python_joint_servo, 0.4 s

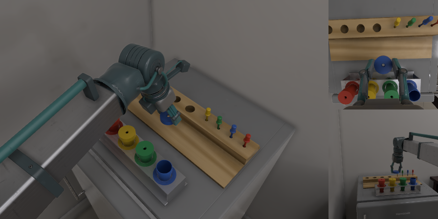R joints -12 95 136 140 -4 -75 12, 845 152 128, 34 0 -94, 1 -100 0, 46. Torso joints 637. Camera 516 -172 652, 47 49 -74, 71 -70 -1
arm.servo_j([-0.207, 1.659, 0.136, 0.140, -0.069, -1.315, 0.207])
arm.gripper.move(0.046)
torso.move(0.637)

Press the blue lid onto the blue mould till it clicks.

arm.servo_j([-0.117, 1.697, 0.087, 0.092, -0.039, -1.351, 0.113])
arm.gripper.move(0.032)
